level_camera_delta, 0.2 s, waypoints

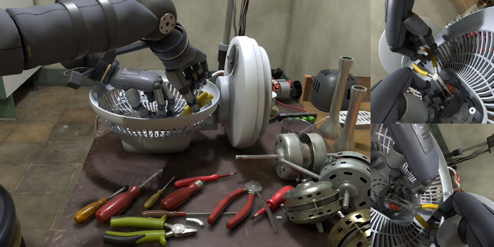R 26 289 654, 42 91 -6, 5 5 100, 0, tips 15 37 124, 16 57 126, 6 45 63, -10 43 56, -22 42 51. L -49 347 705, 40 92 3, -92 39 6, 0, tips 14 -39 122, 23 -49 124, 6 -58 125, -10 -41 60, -22 -40 55. Camera 396, 1 45 89, 100 -2 0

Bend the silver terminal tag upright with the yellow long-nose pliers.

R500501501499501500500t504520492i503481492m500500500r500499500l501499501 L498515502500500503500t502501501i500501500m500506498r500500500l500500500
